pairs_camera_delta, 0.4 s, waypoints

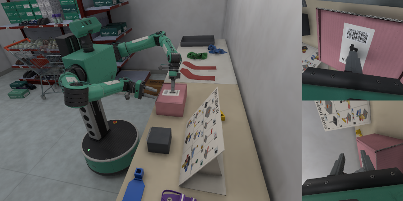R 20 -41 1102, 95 28 -13, -15 79 60, 40. L 148 -75 1211, -3 99 16, 28 -15 95, 0. Base. Camera 1524, -9 -83 -55

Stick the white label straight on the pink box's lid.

R: position x=-1 y=-1 z=+0 rotation rx=+0.0 ry=+0.1 rz=+0.0 | L: position x=-34 y=+3 z=+14 | base forward=+0 left=+0 turn_left=+0.0
